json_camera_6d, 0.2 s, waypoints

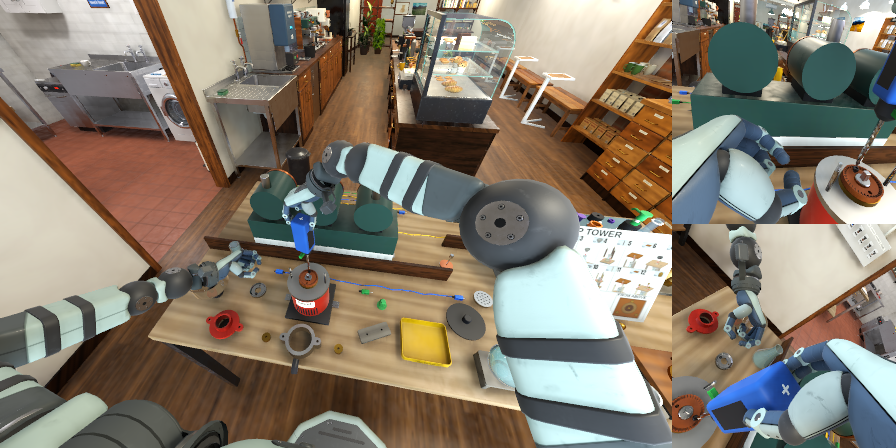R -86 -3 566, 1 73 69, -97 -17 19, 35, tips 20 12 104, 19 61 105, 5 58 104, -8 32 49. L -217 125 654, 86 36 35, 0 70 -71, 3, tips 14 -28 91, 15 -51 92, 5 -37 62, -9 -34 55. Base. Head 10 45. Camera 1565, 0 -71 -71
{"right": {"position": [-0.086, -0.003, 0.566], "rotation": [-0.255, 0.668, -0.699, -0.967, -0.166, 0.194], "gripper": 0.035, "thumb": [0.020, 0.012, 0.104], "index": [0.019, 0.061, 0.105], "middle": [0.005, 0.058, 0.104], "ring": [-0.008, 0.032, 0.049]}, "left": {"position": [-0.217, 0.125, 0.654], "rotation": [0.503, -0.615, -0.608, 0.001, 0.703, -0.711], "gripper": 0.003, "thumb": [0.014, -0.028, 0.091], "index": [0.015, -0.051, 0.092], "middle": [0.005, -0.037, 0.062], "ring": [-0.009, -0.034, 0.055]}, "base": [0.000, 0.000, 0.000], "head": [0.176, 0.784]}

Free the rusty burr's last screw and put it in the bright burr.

{"right": {"position": [-0.086, 0.006, 0.574], "rotation": [-0.255, 0.667, -0.700, -0.967, -0.166, 0.194], "gripper": 0.020, "thumb": [0.019, 0.043, 0.095], "index": [0.018, 0.044, 0.100], "middle": [0.005, 0.046, 0.099], "ring": [-0.009, 0.031, 0.049]}, "left": {"position": [-0.217, 0.124, 0.653], "rotation": [0.503, -0.615, -0.608, 0.001, 0.703, -0.711], "gripper": 0.004, "thumb": [0.014, -0.028, 0.091], "index": [0.015, -0.051, 0.092], "middle": [0.005, -0.037, 0.062], "ring": [-0.009, -0.034, 0.055]}, "base": [0.000, -0.001, 0.000], "head": [0.182, 0.782]}
